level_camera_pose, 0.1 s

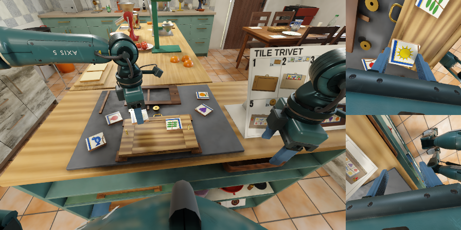R 259 307 202, 0 100 1, -22 1 -98, 69. L -117 317 339, 0 100 0, 32 0 -95, 55. Base. Camera 405, 0 69 73, 100 0 0
R565577300500600501478501402069 L471579335500600500532500405055 B500500500

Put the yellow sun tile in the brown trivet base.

L472584333500600500515500401045
